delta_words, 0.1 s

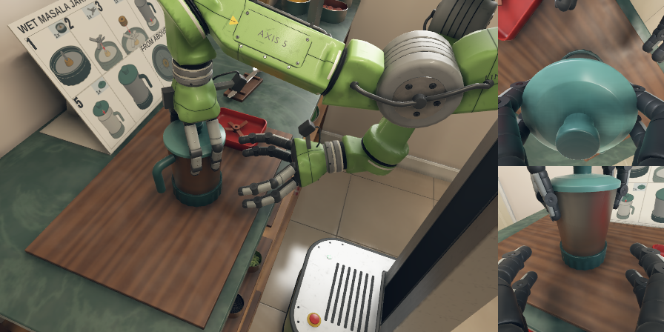R 32 491 474, -96 27 -1, -1 0 100, 119, tips 18 -67 147, 18 67 147, -18 67 146, -18 -67 147. L -66 443 476, -1 100 1, 42 1 -91, 87, tips 19 50 146, 18 -52 146, -18 -52 146, -18 50 146. Base. Camera 568, 5 71 70, 100 -7 0

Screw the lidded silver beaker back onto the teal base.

R right 0 close 1t500501500i500500500m500500500r500500500 L right 1 down 6 near 1 tipnear 1 cw 29 tipright 1 close 15t499466496i500558485m500558484r500444484 B500500500
